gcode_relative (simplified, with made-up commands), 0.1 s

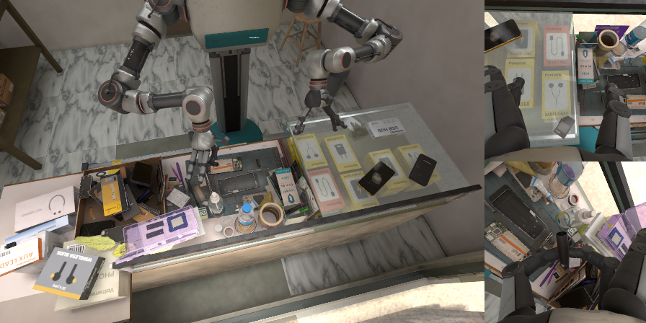R 611 -191 231, 49 2 -87, 74 -54 40, 7, tips 0 -16 128, 23 104 128, 0 9 129, -23 104 128. L 554 222 275, 64 -5 -77, -8 -100 0, 126, tips 0 76 145, 23 -99 132, 0 -74 146, -23 -99 132. Base. Camera 1035 -167 1004, -48 11 -87, 20 98 1

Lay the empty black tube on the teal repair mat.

T1 G91 G1 X-12.0 Y15.9 Z-11.2 A0.8 B1.5 C-3.9 S0.0
